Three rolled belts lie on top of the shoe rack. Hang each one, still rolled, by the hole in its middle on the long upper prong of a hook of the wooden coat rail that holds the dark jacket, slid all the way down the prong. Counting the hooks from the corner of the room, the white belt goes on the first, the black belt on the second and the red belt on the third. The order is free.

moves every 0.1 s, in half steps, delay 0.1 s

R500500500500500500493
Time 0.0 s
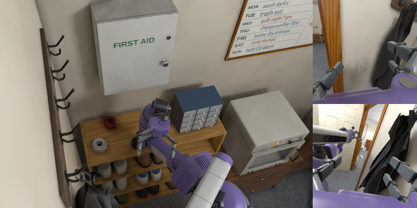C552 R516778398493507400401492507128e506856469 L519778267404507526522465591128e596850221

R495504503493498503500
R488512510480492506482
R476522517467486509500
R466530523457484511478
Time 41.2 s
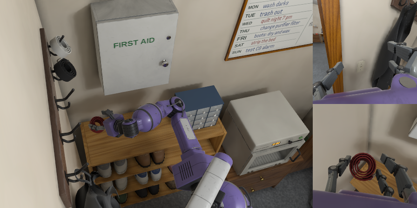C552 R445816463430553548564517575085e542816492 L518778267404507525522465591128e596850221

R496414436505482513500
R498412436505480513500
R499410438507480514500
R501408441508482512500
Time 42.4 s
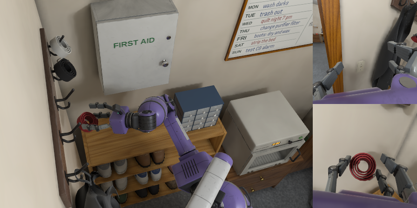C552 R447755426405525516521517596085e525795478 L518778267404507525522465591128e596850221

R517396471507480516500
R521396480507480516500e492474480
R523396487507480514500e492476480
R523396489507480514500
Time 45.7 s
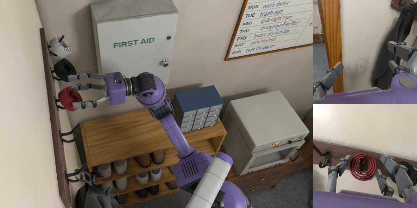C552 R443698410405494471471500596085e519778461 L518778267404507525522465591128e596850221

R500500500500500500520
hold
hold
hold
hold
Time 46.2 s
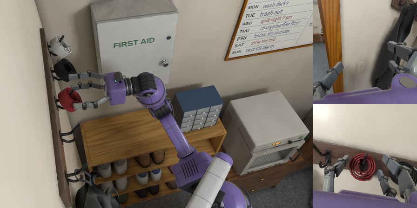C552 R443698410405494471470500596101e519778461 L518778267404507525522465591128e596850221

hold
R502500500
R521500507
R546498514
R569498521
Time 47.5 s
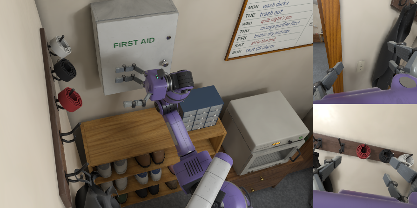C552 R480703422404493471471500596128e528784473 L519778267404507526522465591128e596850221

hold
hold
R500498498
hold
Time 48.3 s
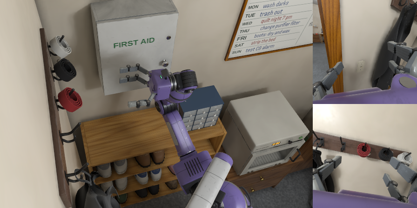C552 R482704423404494471471500596128e528784473 L518778267404507525522465591128e596850221

hold
hold
hold
hold
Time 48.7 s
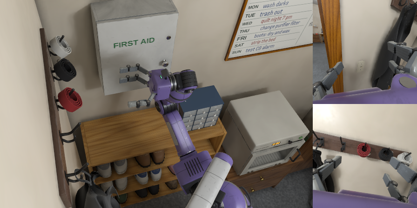C552 R482704423405494471471500596128e528784473 L519778267404507525522465591128e596850221

done
